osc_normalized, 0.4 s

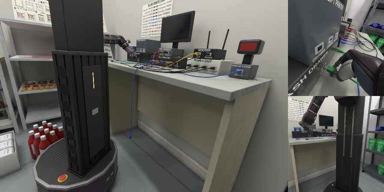R -117 -576 891, -26 -43 -87, -88 47 2, 4, tips 14 28 105, 14 50 106, 6 38 53, -9 36 47, -18 35 42. Base. Camera -684 530 939, 36 -88 -31, -92 -40 6

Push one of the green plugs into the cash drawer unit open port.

[-0.017, -0.024, 0.001, 0.000, 0.000, 0.000, 1.00, 0.000, 0.000, 0.000, 0.000, 0.000, 0.000, 0.000, 0.000, 0.000, 0.000, 0.000, 0.000, 0.000, 0.000, 0.000, 0.000, 0.000, 0.000]
